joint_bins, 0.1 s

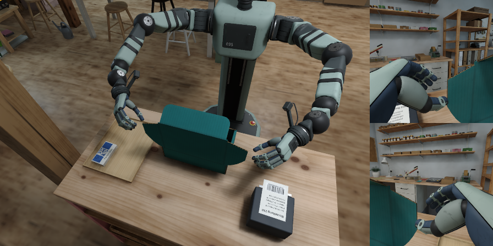R joints 114 38 28 57 -34 -20 1, 720 -246 193, 29 81 -51, 93 -10 36, 33, tips 12 17 104, 17 62 105, 3 63 105, -11 63 102. L joints 105 35 54 58 -13 -21 -15, 737 158 190, 23 -82 -52, -93 -4 -36, 34, tips 13 -16 105, 18 -62 106, 4 -62 105, -11 -63 103. Torso joints 683. Base. Camera 1118 91 773, -58 -24 -78, -31 95 -5

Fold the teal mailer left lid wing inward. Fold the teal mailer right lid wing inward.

128 128 128 128 128 128 128 106 128 128 128 128 128 128 128 128 128 128 128 128 127 128 128 128 128 128 128 106 128 128 128 128 128 128 128 128 128 128 128 128 128 128 128 128
